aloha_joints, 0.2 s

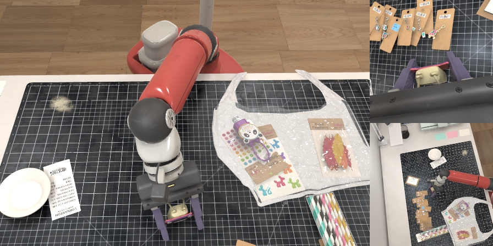R joints 51 41 -19 37 36 76 148, 498 -560 33, 54 -23 -81, -49 -86 -9, 57. Torso joints 149. Camera 650 -718 684, -40 42 -82, 72 69 1
[0.895, 0.715, -0.335, 0.640, 0.626, 1.318, 2.588, 0.52, 0.149]

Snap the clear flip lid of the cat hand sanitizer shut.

[0.892, 0.730, -0.335, 0.626, 0.626, 1.314, 2.592, 0.38, 0.149]
